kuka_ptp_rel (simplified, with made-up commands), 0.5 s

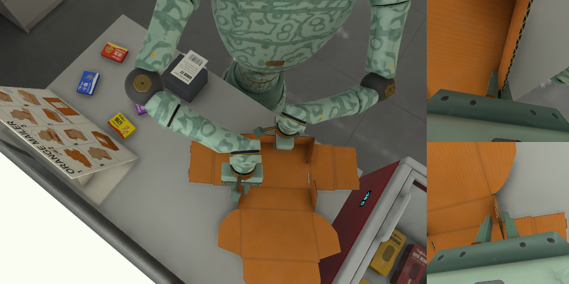R joints 79 29 -96 90 83 -82 97, 538 -128 54, 28 1 -96, -8 -100 -3, 26. L joints 47 12 -69 98 88 -126 22, 375 10 15, -1 -1 -100, -100 8 1, 2. Torso joints 355. Base. Camera 687 -222 970, -31 2 -95, 3 100 1

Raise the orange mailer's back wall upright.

R: PTP_REL {A1 5.07, A2 1.51, A3 2.62, A4 1.53, A5 11.04, A6 -5.06, A7 -20.60}
R: GRIP(51.2)
L: PTP_REL {A1 0.00, A2 -0.03, A3 0.01, A4 -0.07, A5 -0.01, A6 0.03, A7 -0.05}
L: GRIP(2.0)
